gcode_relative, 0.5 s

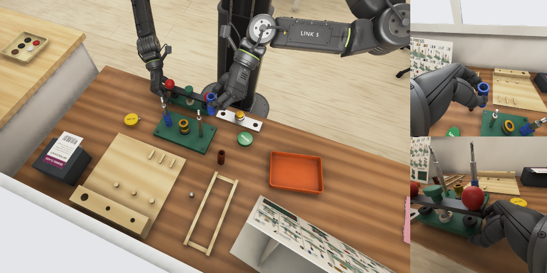R 360 -112 25, 0 67 -74, 100 0 0, 22, tips 12 16 104, 12 63 105, 5 37 53, -8 35 47, -18 35 43. L 471 104 251, 31 -57 -76, -88 -47 0, 18, tips 12 -22 104, 20 -53 106, 5 -52 105, -8 -35 47, -18 -35 43. Base. Camera 850 268 798, -43 -22 -87, -41 91 -3

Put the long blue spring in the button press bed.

T1 G91 G1 X0.2 Y-0.3 Z-0.1 A0.0 B0.0 C0.0 S7.3
T2 G91 G1 X-1.4 Y-23.3 Z-14.4 A0.1 B-0.2 C-2.8 S3.3
